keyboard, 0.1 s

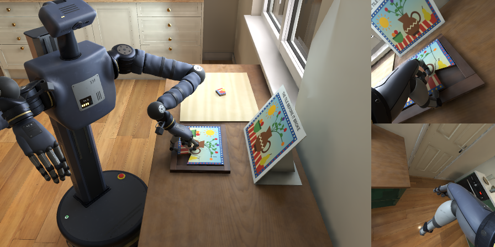R -363 578 580, 0 100 0, 77 0 -64, 96, tips 15 -12 123, 21 106 124, 4 106 125, -13 107 122, -28 104 102. L -16 870 940, 0 100 -6, -100 0 1, 28, tips 17 -18 107, 16 -77 108, 6 -45 63, -10 -42 56, -22 -42 51. Base. Camera 891, -1 61 79, 100 1 0

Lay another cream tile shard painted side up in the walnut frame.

L> x15 thumb 1 3 1 index -1 -5 1
